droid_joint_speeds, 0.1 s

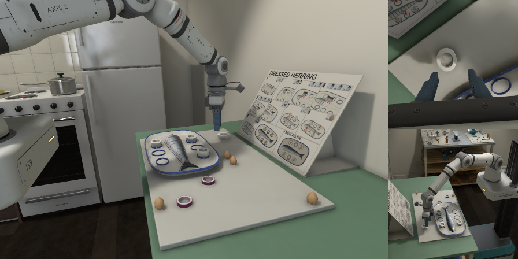R joints -27 67 60 0 53 56, 688 316 70, 0 1 -100, -49 -87 0, 53. Torso joints 590. Camera 350 -506 327, 27 92 -29, 95 -29 -4

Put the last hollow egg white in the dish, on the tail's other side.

[0.03, 0.18, -0.29, -0.08, 0.05, 0.14, 0.52, 0.000]
